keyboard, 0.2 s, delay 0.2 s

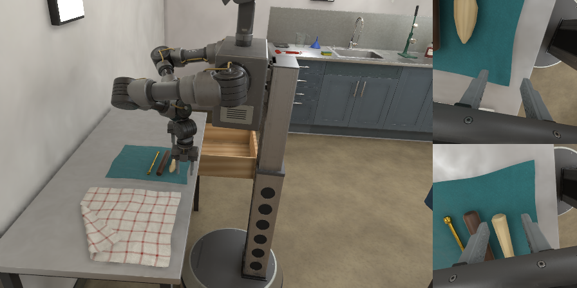R -137 765 1372, 0 100 0, 100 0 -7, 49. L -95 782 1169, 0 100 0, 100 0 -7, 49. Base. Camera 1631, 3 48 88, 100 -5 0

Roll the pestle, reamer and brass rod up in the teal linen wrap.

R> d13 f6 w8
